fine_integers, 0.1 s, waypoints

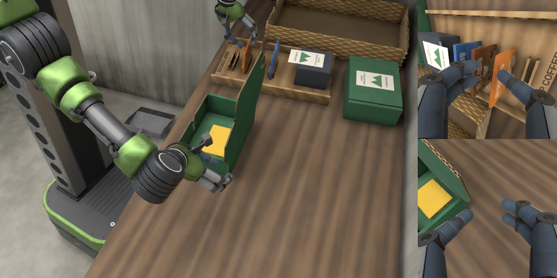R 654 -128 967, 37 61 -70, 86 -51 1, 39, tips 0 -29 145, 12 28 147, -12 28 146. L 444 390 954, 50 13 -86, -82 -23 -52, 26, tips 0 22 146, 12 -21 147, -12 -21 146. Base. Camera 933 -601 1687, -36 56 -74, 84 54 0
65433,-12771,96747,-22496,-12902,-9622,3937,0,-2874,14528,1151,2759,14668,-1152,2787,14635,44378,39001,95428,-21278,16227,-4618,2618,0,2239,14597,1151,-2081,14671,-1152,-2097,14641,0,0,0

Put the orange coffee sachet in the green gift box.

65442,-12804,96685,-22514,-12980,-9642,4003,0,-2873,14523,1151,2800,14664,-1152,2756,14628,43380,42420,95117,-21233,16220,-4551,2643,0,2231,14601,1152,-2158,14610,-1151,-2108,14636,-7,-15,-4
